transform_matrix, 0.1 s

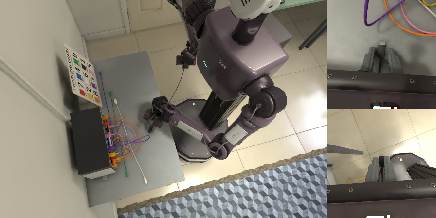R 42 -287 55, -21 -37 -91, -87 50 0, 10. L 416 -20 16, 41 23 -88, 48 -88 0, 25. Base. Camera 566 312 1255, -21 -30 -93, -88 48 4
right matrix: -0.452 -0.866 -0.214 0.042 -0.785 0.500 -0.365 -0.287 0.423 0.003 -0.906 0.055; gripper: 0.010
left matrix: 0.774 0.484 0.408 0.416 0.427 -0.875 0.228 -0.020 0.468 -0.002 -0.884 0.016; gripper: 0.025
base: 0.000 0.000 0.000

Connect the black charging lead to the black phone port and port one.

right matrix: -0.453 -0.866 -0.214 0.042 -0.785 0.501 -0.365 -0.287 0.422 0.003 -0.906 0.055; gripper: 0.000
left matrix: 0.774 0.484 0.409 0.416 0.427 -0.875 0.227 -0.020 0.468 -0.001 -0.884 0.016; gripper: 0.000
